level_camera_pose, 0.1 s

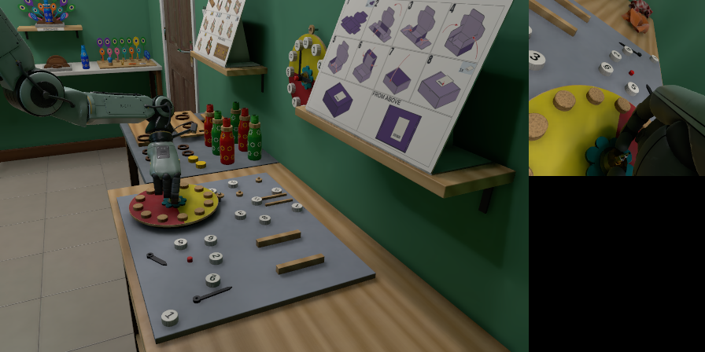R -249 562 1058, 0 100 0, 24 0 -97, 11, tips 20 36 129, 24 76 131, 8 54 75, -14 51 67. Base. Camera 610, 1 42 91, 100 -2 0
R438641515500600500524500403011t500500500i500500500m500500500r500500500 B500500500

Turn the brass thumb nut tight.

R438641514500600500547500412013t498499500i500501500
